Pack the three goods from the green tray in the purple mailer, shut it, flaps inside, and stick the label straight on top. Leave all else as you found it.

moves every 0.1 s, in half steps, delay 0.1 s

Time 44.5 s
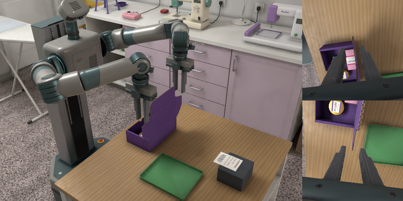C532 R486692522500600500580500440032e403639505 L530692582500600500580500440032e527641665

R526498512500502500500 L532498506500502500500 B492485505
R526498512498504499500 L532498506500504500500 B492485505
R524498511 L532500506 B492485505
R524498511 L529498507 B492486505
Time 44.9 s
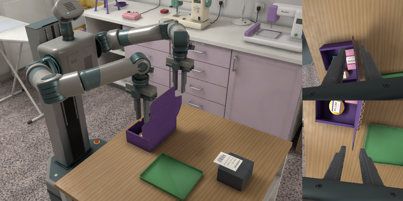C532 R486692522500600500580500440032e404639504 L530692581500600500580500440032e521642665

R524498511501502498500 L527498506500502500500 B492486505
R524498511 L526498507500502500500 B493487505
R522498510500504500500 L524498506 B493488504
R521498509 L524498506501502498500 B493488504
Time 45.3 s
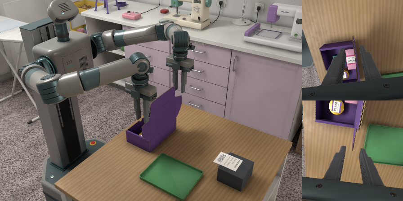C532 R485692522500600500580500440032e403639503 L529692581500600500580500440032e515642664

R518498509 L524498506 B494489504
R515496507 L520498506499502497500 B495490504
R515498507 L518498505498504499500 B495491503
R515500507500502500500 L517500504 B496492502
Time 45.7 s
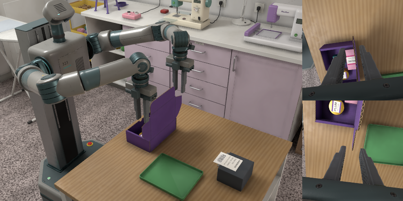C532 R485692522500600500580500440032e404639504 L530692581500600500580500440032e510642663

R510498507 L514498504e497496493 B497494502
R508498505 L511498502e497496491 B497495502
R507498504 L509498504 B497496501
hold
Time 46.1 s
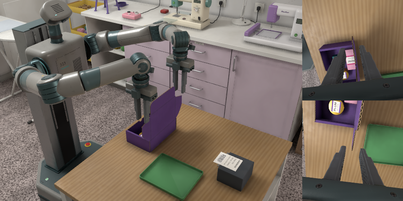C532 R486692522499600500580501440032e404639504 L530692581500600500580500440032e507642662

R501496503 B500499501
hold
hold
hold
